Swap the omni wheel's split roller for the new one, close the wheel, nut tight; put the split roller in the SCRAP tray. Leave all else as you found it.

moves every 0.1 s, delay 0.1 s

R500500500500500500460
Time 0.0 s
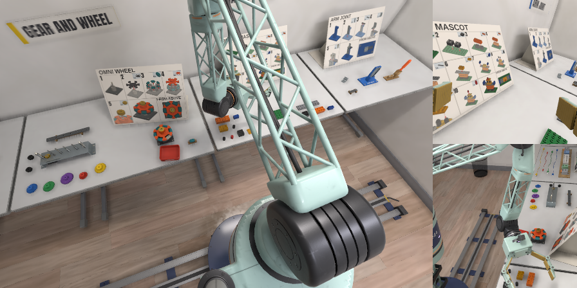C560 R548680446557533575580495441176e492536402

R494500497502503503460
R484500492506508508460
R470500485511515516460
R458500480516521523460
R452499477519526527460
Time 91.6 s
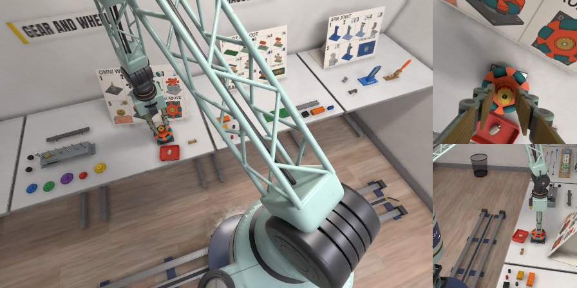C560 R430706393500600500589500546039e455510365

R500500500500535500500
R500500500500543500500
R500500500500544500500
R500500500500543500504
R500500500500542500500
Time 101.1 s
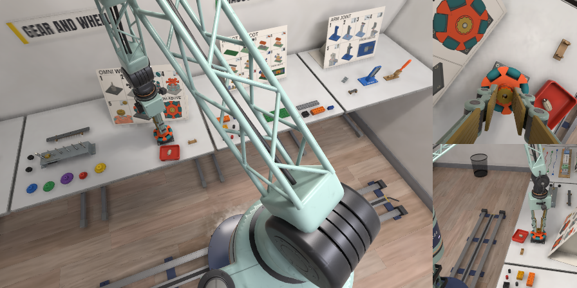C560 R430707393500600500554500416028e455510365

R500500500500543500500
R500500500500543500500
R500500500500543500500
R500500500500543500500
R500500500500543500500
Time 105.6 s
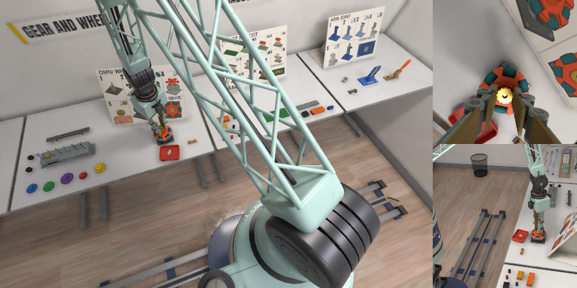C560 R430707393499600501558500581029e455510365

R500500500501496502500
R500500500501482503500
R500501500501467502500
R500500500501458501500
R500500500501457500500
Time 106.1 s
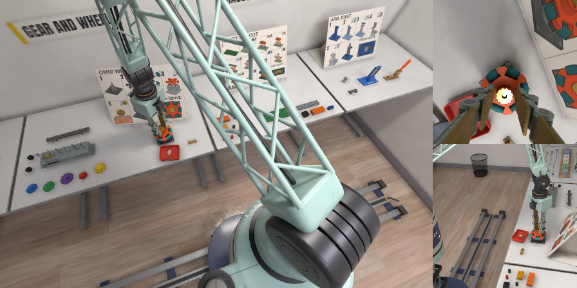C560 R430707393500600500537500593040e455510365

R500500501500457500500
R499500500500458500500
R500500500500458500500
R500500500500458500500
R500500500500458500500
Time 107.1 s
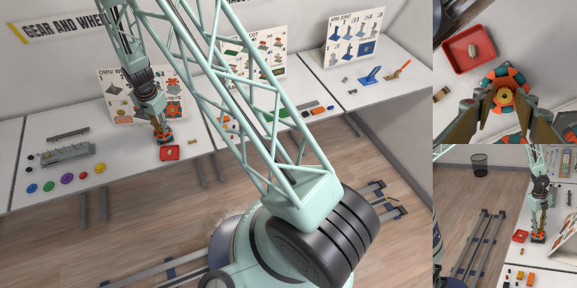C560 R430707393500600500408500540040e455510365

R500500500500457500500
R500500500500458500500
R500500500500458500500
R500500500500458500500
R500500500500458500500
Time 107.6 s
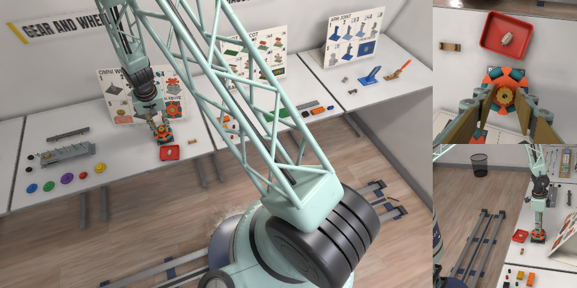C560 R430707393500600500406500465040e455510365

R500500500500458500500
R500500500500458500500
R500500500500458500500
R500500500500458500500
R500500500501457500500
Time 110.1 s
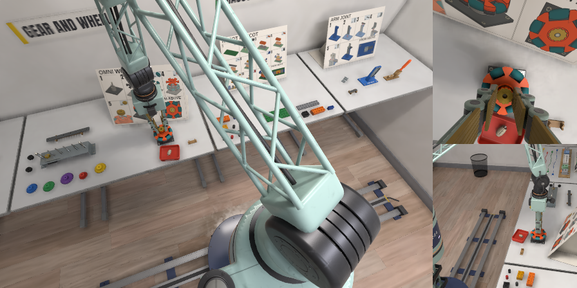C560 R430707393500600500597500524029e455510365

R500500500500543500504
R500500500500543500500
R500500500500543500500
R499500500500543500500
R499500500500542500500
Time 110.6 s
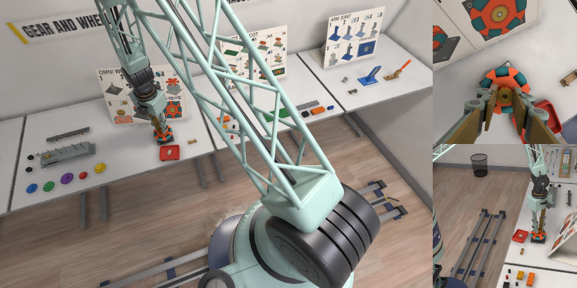C560 R430707393500600500582500442029e455510365

R499500500500543500500
R500500500499543500500
R500500500500543500500
R500500500500543500500
R499500500500542500500
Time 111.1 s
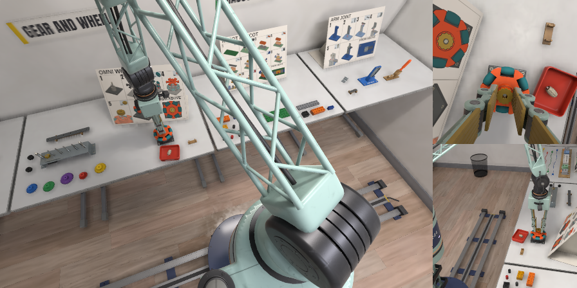C560 R430707393500600500525500403029e455510365

R499500500499542501500
R499500500500543501500
R500500501500543500500
R500500501500542500500
R499500500500542500500
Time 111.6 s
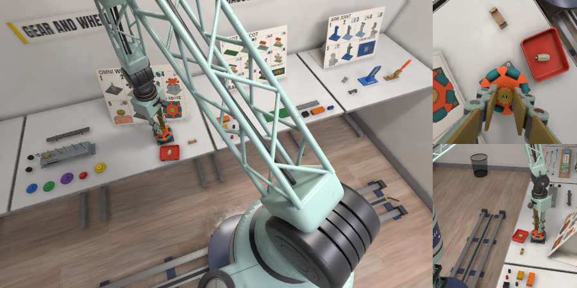C560 R430707393500600500451500413029e455510365

R499500500500543500500
R499500500500543500500
R500500501500543501500
R500500501500543501500
R500500501500543500500
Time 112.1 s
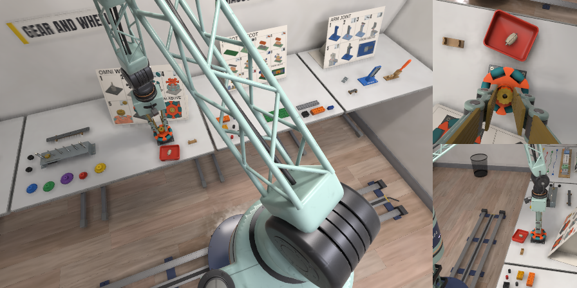C560 R430707393500600500404500472029e454510365

R499500500500542500500
R499500500500543500500
R500500501500543500500
R500500501500543500500
R500500501500542500500
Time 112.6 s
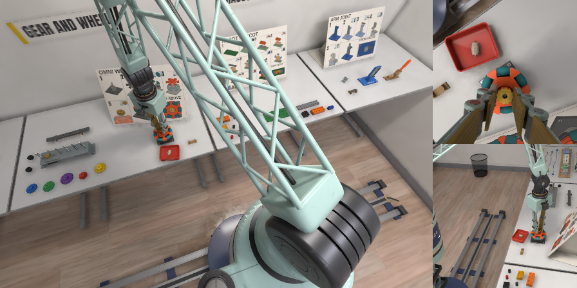C560 R430707393500600500412500547029e454511365

R500500500500542500500
R500500500501542500500
R500500500500543500500
R500500500500544501500
R500500500500543500500
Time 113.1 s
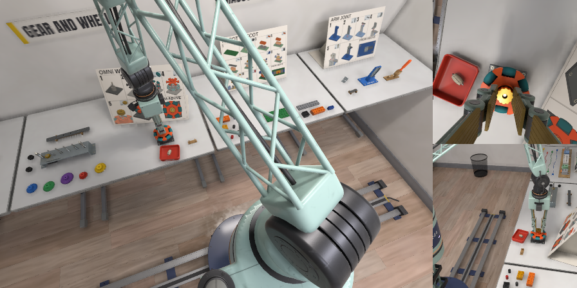C560 R430707393500600499476500597029e455510365

R500500501500543499500
R500500500500543500500
R500500500500543502500
R500500500500536501500
R500500501500520499500
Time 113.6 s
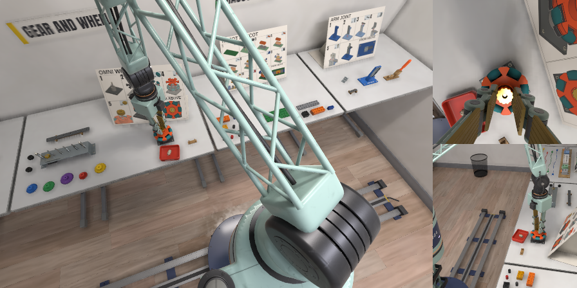C560 R429707393499600500543501590029e455510365

R500500500500506499500
hold
hold
R500500501499499499511
R500500500499495499500
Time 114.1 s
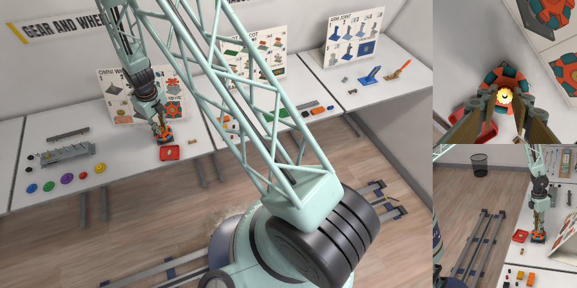C560 R430707393499600501558500581029e455510365

R500500500500482500500
R500500500501467501500
R500500500500459500500
R500500500500458500500
R500500500500458500500
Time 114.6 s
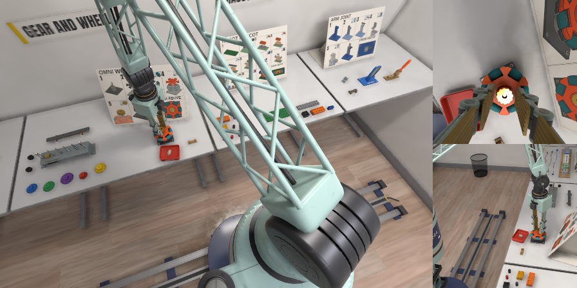C560 R430707393500600500522500598040e454510365

R500500500500458500500
R500500500500458500500
R500500500500458500500
R500500500500458500500
R500500500500458500500
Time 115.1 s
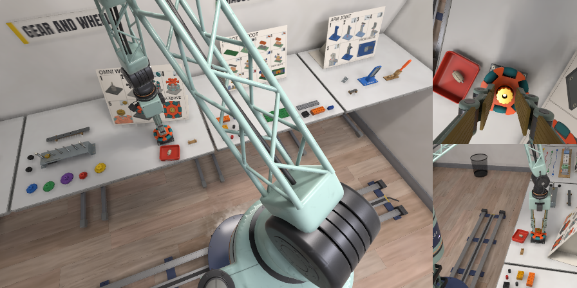C560 R430707393500600500449500586040e454511365

R500500500500458500500
R500500500500458500500
R500500500500459500500
R500500500500459500500
R500500500500458500500
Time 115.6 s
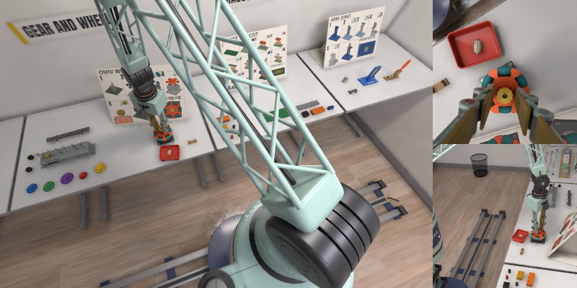C560 R430707393500600500404500527040e454510365

R500500500500458500500
R500500500500458500500
R500500500500458500500
R500500500500458500500
R500500500500459500500
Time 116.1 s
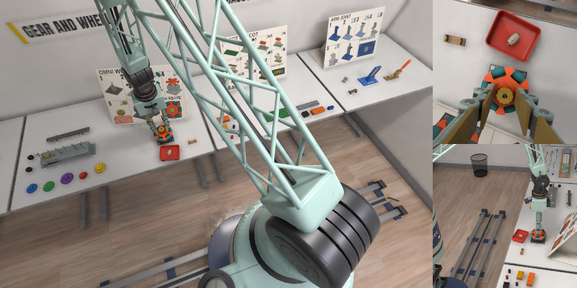C560 R430707393500600500411500454040e454510365

R500500500500458500500
R500500500500458500500
R500500500500458500500
R500500500500459500475
R500500500500470500500
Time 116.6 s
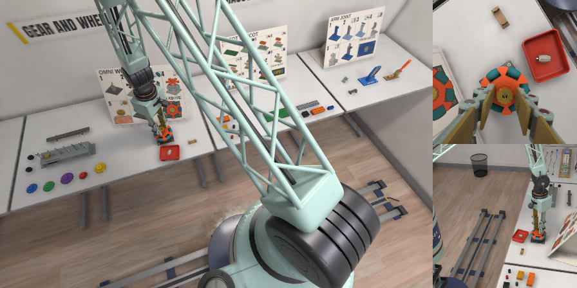C560 R430707393500600500475500403040e455510365

R500500501500485500500
hold
R500500500500499500500
hold
hold
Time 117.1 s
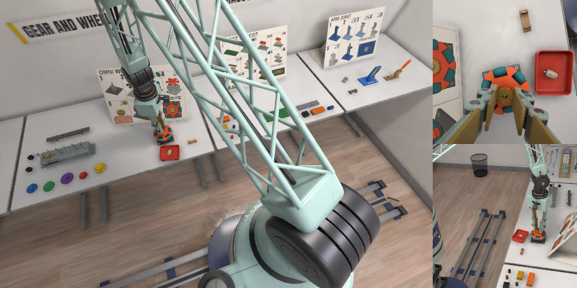C560 R430707393500600500496500400028e455511365

R500500500500518500500
R500500500500535500500
R500500500500544500500
R500500500500543500500
R500500500500543500500
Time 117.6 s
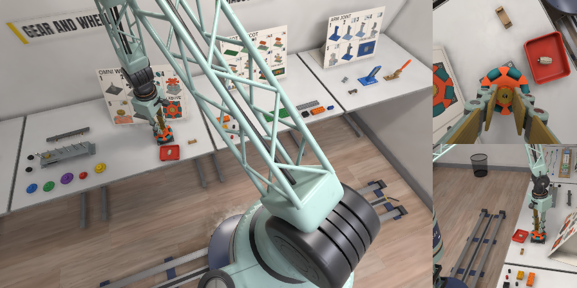C560 R430707393500600500450500413028e455510365

R500500500500543500500
R500500500500544500500
R500500500500543500500
R500500500500543500500
R500500500500543500500
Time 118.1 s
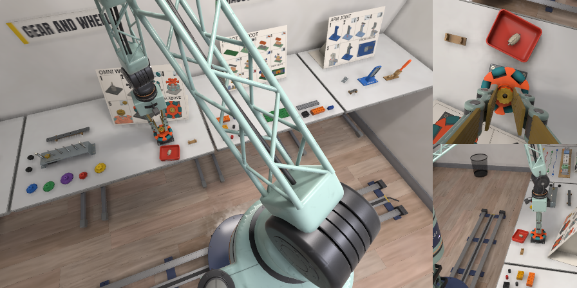C560 R430707393500600500404500473028e455510365

R500500500500543500500
R500500500500540500500
R500500500500533500500
R500500500500528500500
R500500500500527500500
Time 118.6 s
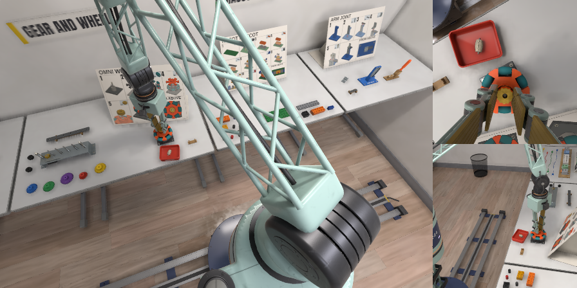C560 R430707393500600500409500540028e454511365

R500500500500527500500
R500500500500527500500
R500500500500527500500
R500500500500527500500
R500500500500527500500
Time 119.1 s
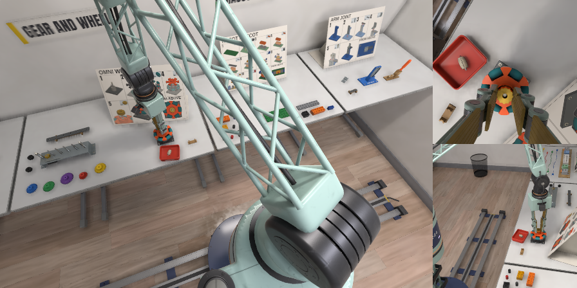C560 R430707393500600500434500575028e454511365

R499500500500527500500
R499500500500523500500
R500500500500517500500
R500500501500513501500
R500500500500511501500
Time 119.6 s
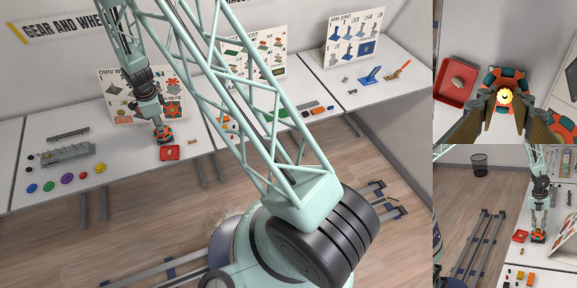C560 R430707393500600500470500595029e454511365

R500500500500510500500
R500500500500509499500
R500500500500513500500
R500500500500521500500
R500500500500526500500
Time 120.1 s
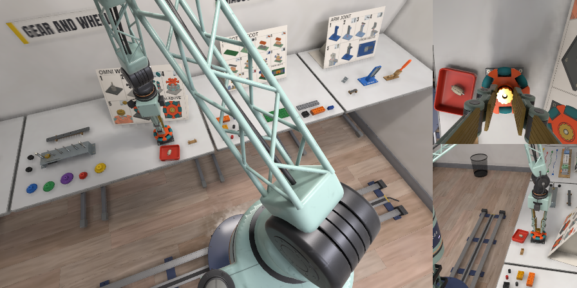C560 R430707393500600500486500599029e454511365

R500500500500527500500
R500500500500527500500
R500500500500528500500
R500500500500524500500
R500500500500517500500
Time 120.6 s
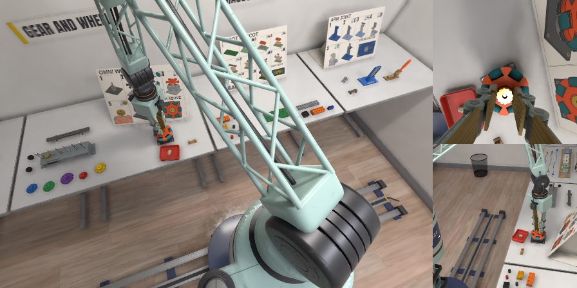C560 R430707393500600499536500593029e454511365

R500500500500512500500
R500500500499510500500
R500500500500509500500
R501500500501509501500
R500500500500507500500
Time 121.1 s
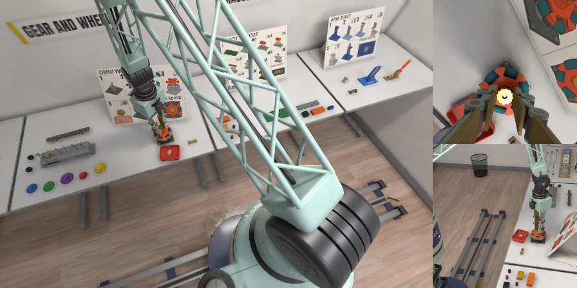C560 R429707393500600500553500585028e454511365

R500500500
hold
R500500500501502501500
hold
R500500500
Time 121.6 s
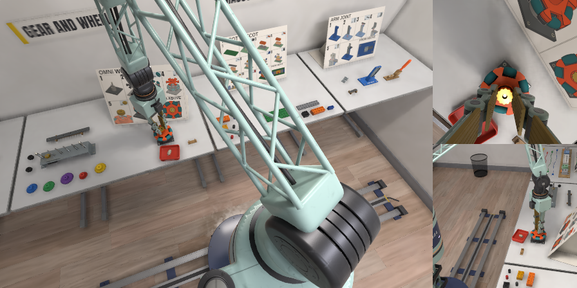C560 R429707393500600500558500582028e454511365

hold
R500500500500500500512
R500500500501499501500
R500500500500489500500
R500500500500474500500
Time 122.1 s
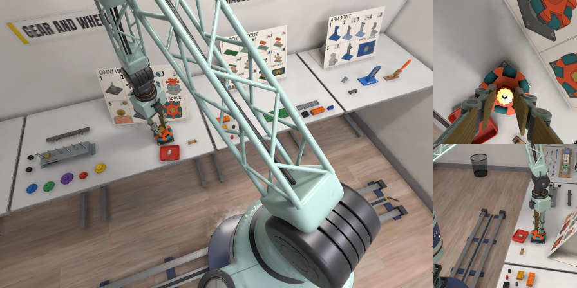C560 R430707393500600500557500583041e454511365

R500500500500462500500
R500500500500458500500
R500500500500457500500
R500500500500458500500
R500500500500458501500
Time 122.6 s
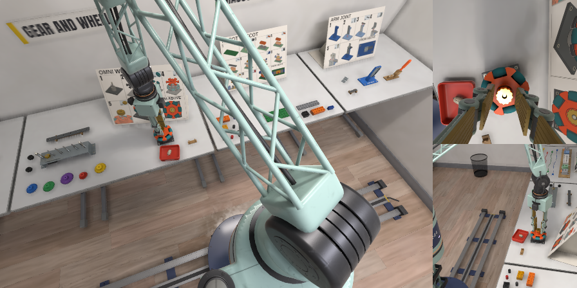C560 R430707393500600500491500600041e454511365

R500500500500457501500
R500500500500457500500
R500500500500458500500
R500500500500458500500
R500500500500457500500
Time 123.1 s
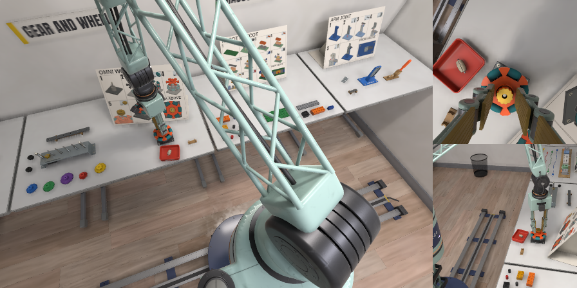C560 R430707393500600500430500571041e455511365

R500500500500457500500
R500500500500458500500
R500500500500458500500
R500500500500458500500
R500500500501458500500
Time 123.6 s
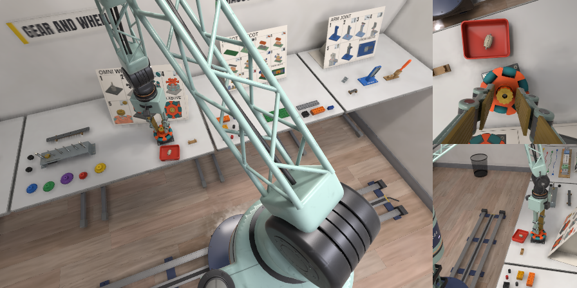C560 R430707393500600500400500503041e454511365

R500500500500457500500
R500500500500458500500
R500500501500458500500
R500500500500458500500
R500500500500457500500
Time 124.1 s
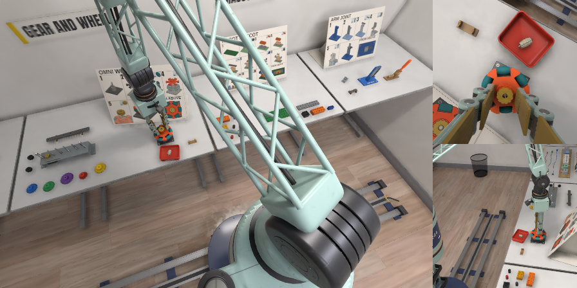C560 R430707393500600500426500433041e454511365

R500500500500457500500
R500500500500458500500
R500500500500458500500
R500500500500458500500
R500500500500457500500
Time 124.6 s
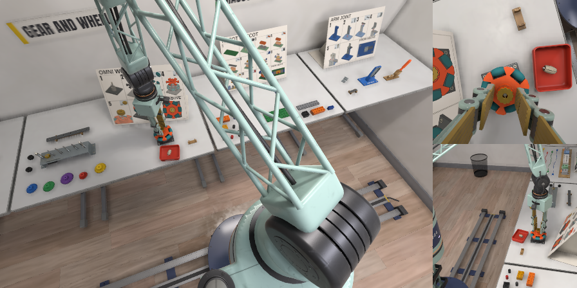C560 R430707393500600500501500400041e454511365

R500500500500457500500
R500500500500458500500
R500500500500458500500
R500500500500458501500
R500500500500457501500
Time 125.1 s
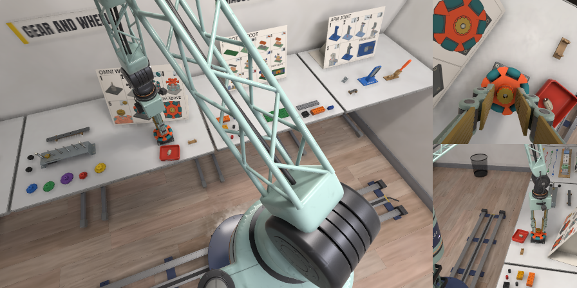C560 R430707393500600500564500424041e454511365

R500500500500457500500
R500500500500458500500
R500500500500458500500
R501500500500458500500
R500500500501457500500
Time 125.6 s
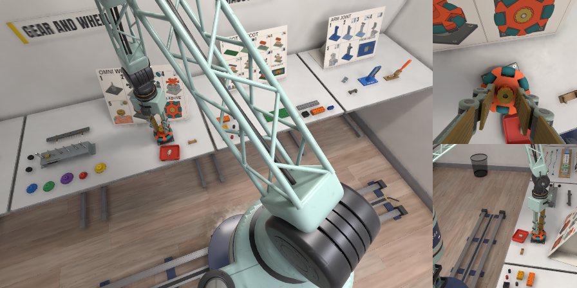C560 R430707393500600500600500497041e454511365

R500500500500458500474
R500500500500470500500
R500500500500485500500
hold
R500500500500499500500
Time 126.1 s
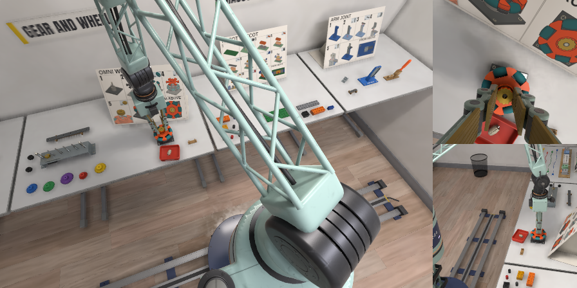C560 R430707393500600500588500547029e454511365

hold
hold
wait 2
R500500500500515500500
R500500500500531500500
R500500500500540500500
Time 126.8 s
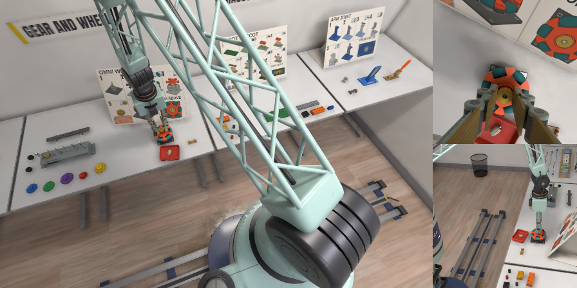C560 R430707393500600500596500530029e454511365

R500500500500492500500
hold
hold
hold
hold
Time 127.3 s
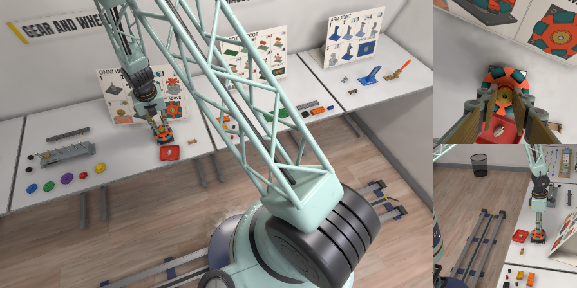C560 R430707393500600500593500536029e454511365

R500500500500507500500
R500500500500514500500
R500500500500519500500
R500500500500519500500
R500500500500512500500
R500500500500505500500
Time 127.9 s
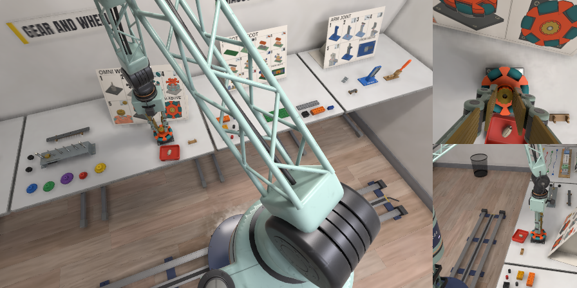C560 R430707393500600500599500515029e454511365

hold
hold
R500500500500501500517
hold
hold
hold
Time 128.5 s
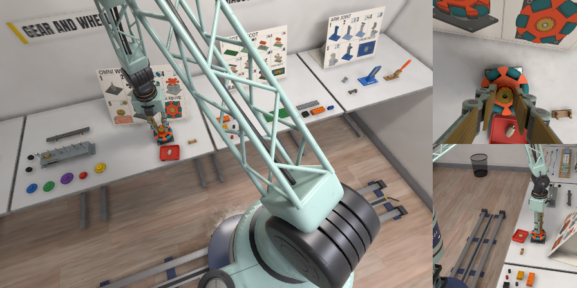C560 R430707393500600500599500511039e454511365

hold
hold
R500495500
R500486500
R501473499
R503462496
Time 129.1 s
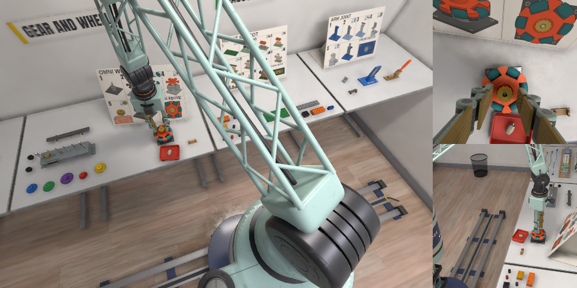C560 R430704393500600500599500511046e455509364

R506457493500500500534
R509458490
R509464491499500499500
R507474492
R504485495
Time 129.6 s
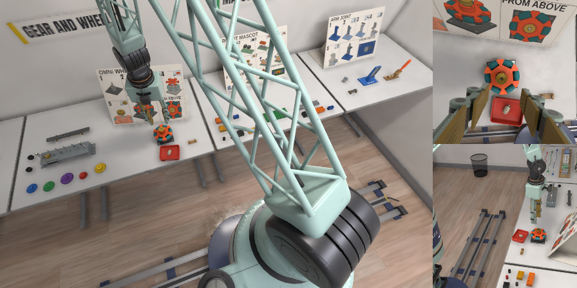C560 R433683390499600501599501511066e463491355

R502495498
hold
R500500500
hold
hold
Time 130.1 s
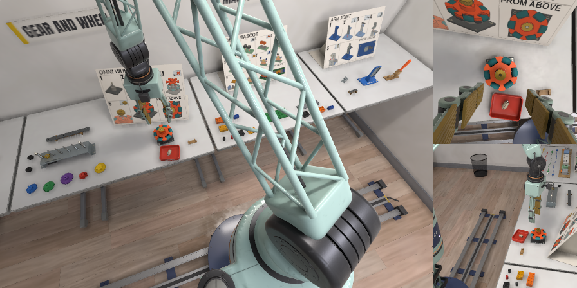C560 R434681389500600500599500511080e465488353

hold
hold
hold
hold
hold
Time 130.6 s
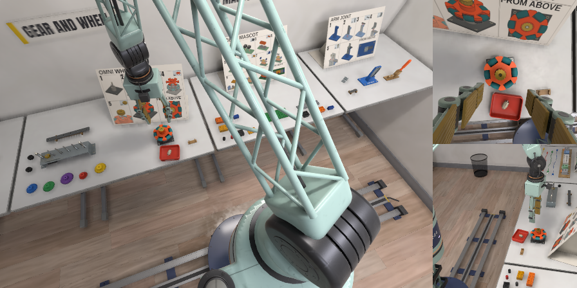C560 R434681389500600500599500511080e465488353

hold
hold
hold
hold
hold
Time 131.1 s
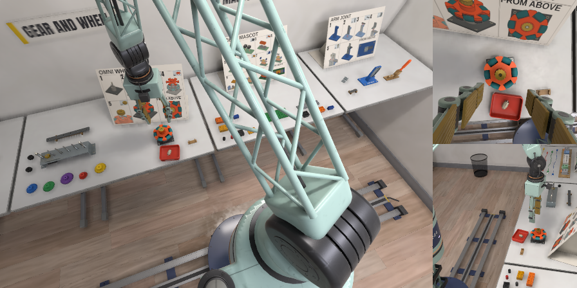C560 R434681389500600500599500511080e465488353

done
